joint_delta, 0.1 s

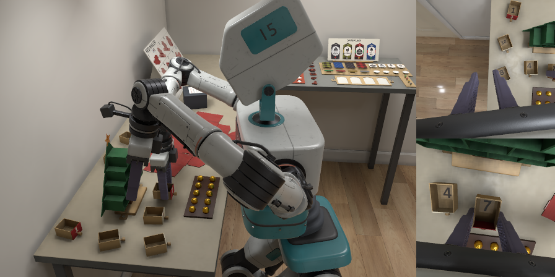R joints 112 24 -102 110 108 -81 93, 377 -57 846, 0 0 -100, -18 -98 0, 46. L joints 152 44 -117 102 -57 91 -129, 425 220 1065, 26 0 -97, 0 -100 0, 31. Torso joints 217. Base. Camera 255 989 1649, -2 -86 -50, -100 4 -3

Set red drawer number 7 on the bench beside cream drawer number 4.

R491500485512480520510498 L500501500502499499501500 T501 B500500500
